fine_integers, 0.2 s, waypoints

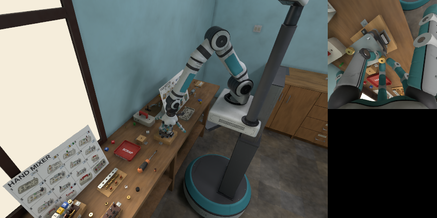R 398 287 121, 13 -3 -99, -7 100 -4, 20, tips 0 -18 147, 110 -36 132, 11 15 147, -10 14 147, -111 -36 131. Base. Camera -21 1062 958, 40 -69 -60, -86 -51 2
39793,28662,12141,-1091,30107,-552,1987,0,-1753,14685,11029,-3581,13163,1135,1485,14671,-1044,1416,14679,-11058,-3574,13126,0,0,0

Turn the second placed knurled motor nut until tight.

39778,28665,12153,-5216,29584,-175,1318,0,-1484,14659,11310,-3683,12906,840,1148,14658,-828,1105,14641,-11321,-3657,12940,-1,0,1
